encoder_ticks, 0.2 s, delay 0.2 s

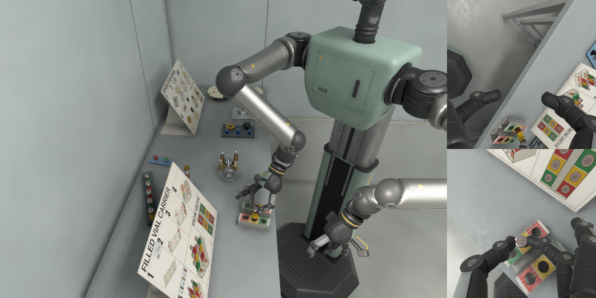R joints 91 0 -129 118 -72 -49 -59, 446 -34 951, 58 1 -81, 2 -100 0, 12, tips 0 -16 144, 23 78 145, 0 14 145, -23 88 141. L joints 73 70 -102 131 -44 -35 -59, 452 237 984, 43 -18 -88, 87 -18 46, 54, tips 0 37 133, 23 -102 129, 0 -35 134, -23 -103 129. Torso joints 879. Base. Camera 1001 470 1808, -49 -61 -62, -77 63 -1
3082,2048,577,3390,1226,1491,1380,12,0,-16,144,23,78,145,0,14,145,-23,88,141,2883,2841,892,3533,1543,1645,1378,54,0,37,133,23,-102,129,0,-35,134,-23,-103,129,879,0,0,2048

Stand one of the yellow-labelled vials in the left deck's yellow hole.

3081,2053,573,3394,1230,1485,1379,0,0,-6,140,23,78,145,0,-3,138,-23,88,141,2883,2841,892,3533,1543,1645,1378,55,0,37,133,23,-102,129,0,-35,134,-23,-102,129,879,0,0,2048
